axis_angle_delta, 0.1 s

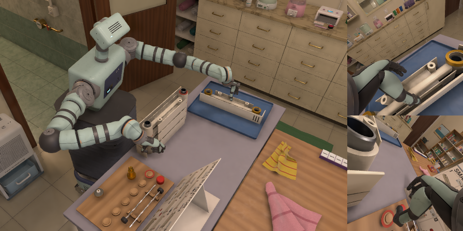R 487 -306 965, 0 0 -100, 94 35 0, 31, tips 13 10 91, 13 69 91, 5 37 62. L 733 275 931, 24 -14 -96, -17 -98 10, 66, tips 13 0 104, 18 -79 106, 3 -79 105. Base. Camera 821 -1034 1968, -23 68 -69, 93 36 4

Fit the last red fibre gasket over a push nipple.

right position: 0.0 -2.2 -4.4; rotation: -0.05 -0.02 -1.00 3.5; gripper: 3.1; thumb: 0.0 0.0 0.0; index: 0.0 0.1 0.0; middle: 0.0 0.0 0.0
left position: 0.0 0.0 0.0; gripper: 6.6; thumb: 0.0 0.1 0.0; index: 0.0 0.0 0.0; middle: 0.0 0.0 0.0
base: 0.0 0.0 0.0
